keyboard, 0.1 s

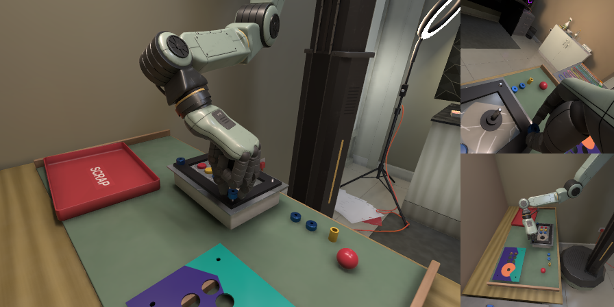R 12 266 427, 0 100 -1, 91 0 -42, 6, tips 19 39 149, 21 74 150, 9 54 75, -14 52 67. Base. Camera 1166, 1 41 91, 100 -3 0

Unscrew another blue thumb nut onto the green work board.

> r1 q2 x6
